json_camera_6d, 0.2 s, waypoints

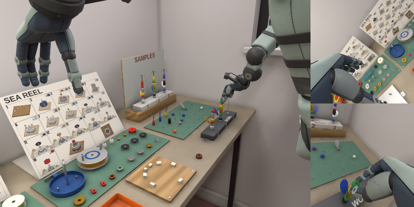R 307 -14 1078, -40 84 37, 9 -37 93, 5, tips 14 26 105, 13 49 106, 5 37 57, -8 35 50. L -149 -32 361, 3 93 36, 81 18 -56, 81, tips 13 10 103, 18 -89 104, 3 -89 105, -11 -90 102. Base. Camera 1294, -3 -93 -36
{"right": {"position": [0.307, -0.014, 1.078], "rotation": [-0.914, -0.399, -0.072, 0.088, -0.368, 0.926], "gripper": 0.005, "thumb": [0.014, 0.026, 0.105], "index": [0.013, 0.049, 0.106], "middle": [0.005, 0.037, 0.057], "ring": [-0.008, 0.035, 0.050]}, "left": {"position": [-0.149, -0.032, 0.361], "rotation": [0.587, -0.306, 0.750, 0.809, 0.184, -0.558], "gripper": 0.081, "thumb": [0.013, 0.010, 0.103], "index": [0.018, -0.089, 0.104], "middle": [0.003, -0.089, 0.105], "ring": [-0.011, -0.090, 0.102]}, "base": [0.000, 0.000, 0.000]}

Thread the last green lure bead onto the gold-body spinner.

{"right": {"position": [0.307, -0.008, 1.080], "rotation": [-0.914, -0.400, -0.072, 0.088, -0.368, 0.926], "gripper": 0.000, "thumb": [0.014, 0.032, 0.103], "index": [0.014, 0.043, 0.104], "middle": [0.005, 0.037, 0.056], "ring": [-0.008, 0.035, 0.050]}, "left": {"position": [-0.149, -0.032, 0.361], "rotation": [0.587, -0.306, 0.750, 0.809, 0.184, -0.558], "gripper": 0.081, "thumb": [0.013, 0.010, 0.103], "index": [0.018, -0.089, 0.104], "middle": [0.003, -0.089, 0.105], "ring": [-0.011, -0.090, 0.102]}, "base": [0.000, 0.000, 0.000]}
